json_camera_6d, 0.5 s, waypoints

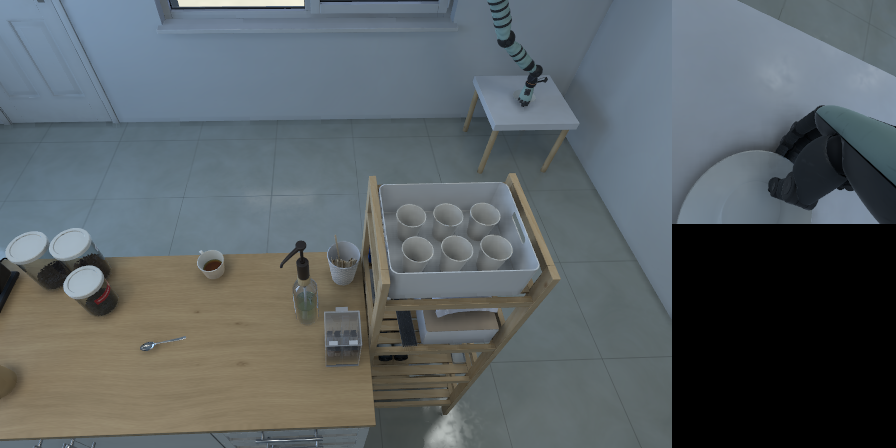R 1261 -822 2782, 17 5 98, -24 97 -1, 24, tips 14 28 124, 22 69 125, 5 66 124, -11 40 66, -27 38 59. Base. Camera 2142, 1 -62 -78
{"arm": {"position": [1.261, -0.822, 2.782], "rotation": [0.955, 0.237, -0.179, -0.242, 0.970, -0.006], "gripper": 0.024, "thumb": [0.014, 0.028, 0.124], "index": [0.022, 0.069, 0.125], "middle": [0.005, 0.066, 0.124], "ring": [-0.011, 0.040, 0.066], "little": [-0.027, 0.038, 0.059]}, "base": [0.000, 0.000, 0.000]}

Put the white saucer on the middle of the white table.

{"arm": {"position": [1.254, -0.821, 2.723], "rotation": [0.955, 0.239, -0.176, -0.243, 0.970, 0.000], "gripper": 0.029, "thumb": [0.015, 0.027, 0.123], "index": [0.023, 0.072, 0.126], "middle": [0.005, 0.067, 0.126], "ring": [-0.011, 0.040, 0.066], "little": [-0.027, 0.038, 0.060]}, "base": [0.000, 0.000, 0.000]}
